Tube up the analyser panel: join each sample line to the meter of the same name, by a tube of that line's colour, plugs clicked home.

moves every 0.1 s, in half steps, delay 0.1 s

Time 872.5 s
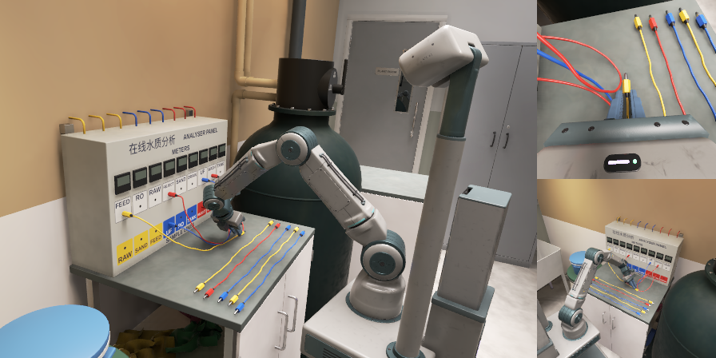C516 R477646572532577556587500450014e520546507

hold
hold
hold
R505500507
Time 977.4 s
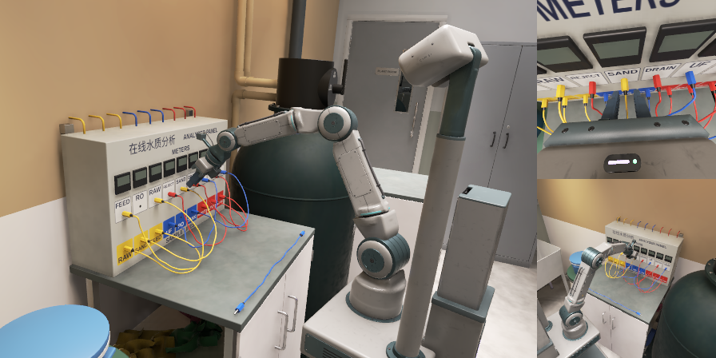C516 R439594561442576529545500589025e552527510

R596494490500538500500
R598510503499540499500
R601516508499540499500
R601524514500540497500
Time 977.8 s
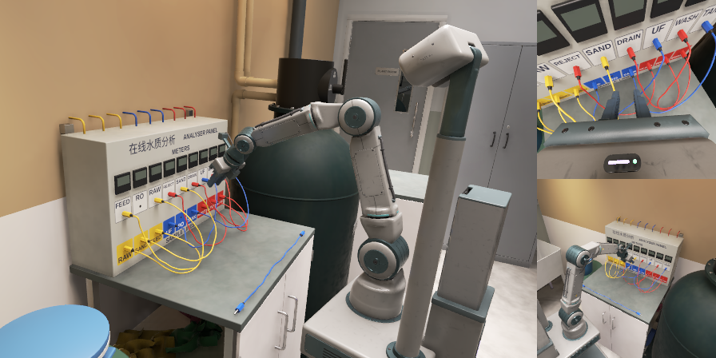C516 R459595560452576543568501574025e562521498

R601528520501540499500
R601528522500540500500
R601528522500540500500
R603530521500542500500
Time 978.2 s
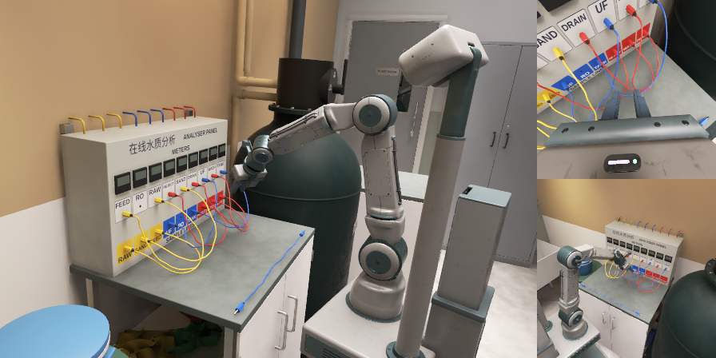C516 R480601565466576555586500552025e570518493

R601530520500542500500
R601528520499540499500
R603528521499540499500
R601530520500540500500
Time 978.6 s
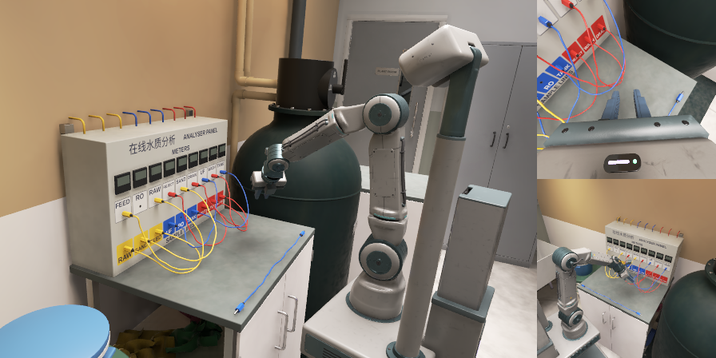C516 R499606569481576562596500528025e574518491

R599532520500540500500
R596538520500540500500
R593544523499540499500
R586554525499540499500
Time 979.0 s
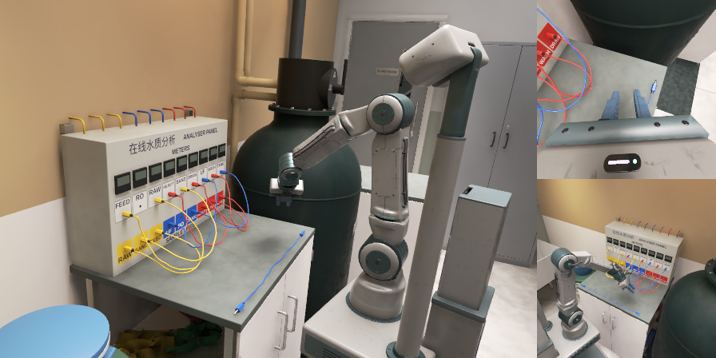C516 R522615574502577564600501496025e576517491

R578564525500540500500
R565578527501538499500
R551582527501534499500
R532572524500526500500
